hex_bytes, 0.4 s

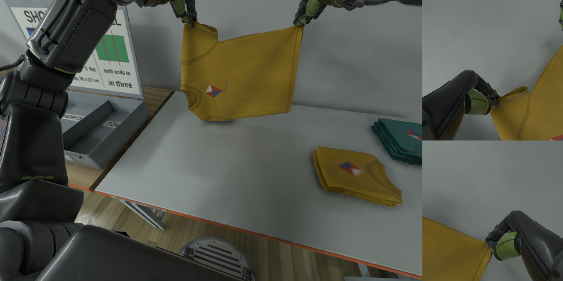R 257 63 537, 2 77 64, 2 -64 77, 0, tips 15 41 122, 21 48 125, 6 48 126, -12 47 122, -27 49 110. L -58 62 535, 28 77 58, -33 64 -69, 0, tips 15 -39 126, 22 -52 126, 6 -49 127, -12 -47 122, -27 -49 110. Base. Camera 460, 0 73 68, 100 0 0

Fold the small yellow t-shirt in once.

7F45E482D8CB7E182EFFF8008008008008008008008008008008008008008008008A99FC84C7517D47DAFFF800800800800800800800800800800800800800800800800800800
